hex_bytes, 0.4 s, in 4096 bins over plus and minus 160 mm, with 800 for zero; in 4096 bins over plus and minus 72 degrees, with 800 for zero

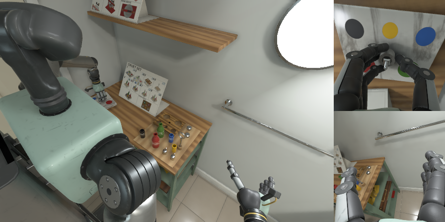R 322 550 258, 32 21 92, 90 25 -37, 126, tips 0 -75 145, 23 74 147, 0 74 147, -23 74 147. L -505 808 994, 3 100 -6, -64 6 76, 30, tips 0 20 145, 23 -9 144, 0 -27 148, -23 -9 144. Base. Camera 851, 3 68 73, 100 -4 0

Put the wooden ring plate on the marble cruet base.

8008008008008008000008008008008008008008008008008008008008008008008008008009A280086780180072D8188007CC7F480072D818800800800
